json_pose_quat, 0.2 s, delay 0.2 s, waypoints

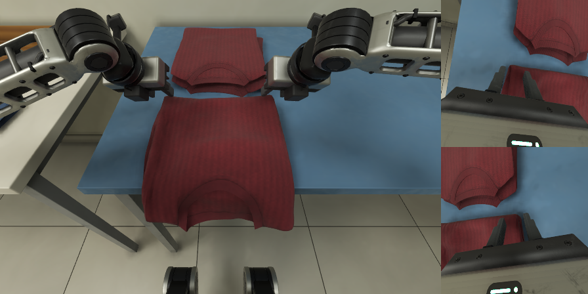R 512 -128 863, 57 16 -80, 9 -99 -13, 38. L 512 144 862, 57 -16 -80, -10 -99 13, 38. Base. Head 0 52. Camera 115 0 1155, 62 0 -79, 0 -100 0
{"right": {"position": [0.512, -0.128, 0.863], "rotation": [0.077, -0.949, -0.023, -0.305], "gripper": 0.038}, "left": {"position": [0.512, 0.144, 0.862], "rotation": [0.076, 0.949, -0.029, 0.304], "gripper": 0.038}, "base": [0.000, 0.000, 0.000], "head": [0.001, 0.906]}

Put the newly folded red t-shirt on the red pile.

{"right": {"position": [0.520, -0.126, 0.834], "rotation": [0.079, -0.948, -0.025, -0.306]}, "left": {"position": [0.519, 0.141, 0.833], "rotation": [0.079, 0.948, -0.030, 0.306]}, "head": [0.001, 0.903]}
